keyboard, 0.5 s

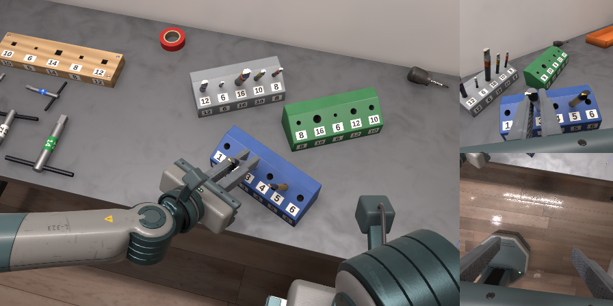R 104 551 61, 0 100 0, 97 0 -25, 128. L 23 751 409, 58 43 70, 77 0 -64, 11. Camera 870, -1 87 49, 100 1 0

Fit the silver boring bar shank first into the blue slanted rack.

L> d4 f11 w5 x11
